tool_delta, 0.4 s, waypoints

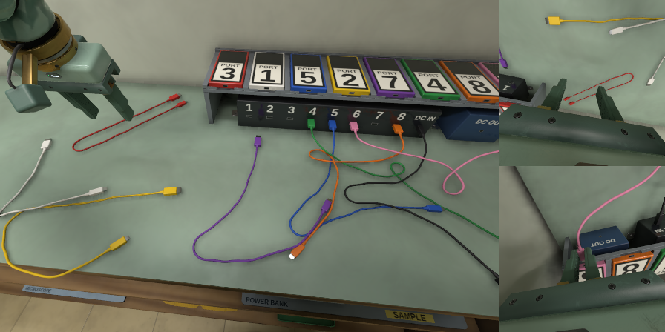R 584 284 359, 2 95 30, -100 -1 10, 11. L -244 257 324, 3 97 26, -100 0 10, 55. Base. Head 6 52. Camera 1228, 0 78 62, 100 0 0

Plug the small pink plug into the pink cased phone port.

R485500507501497501489 L500500500 B500500500 E501500
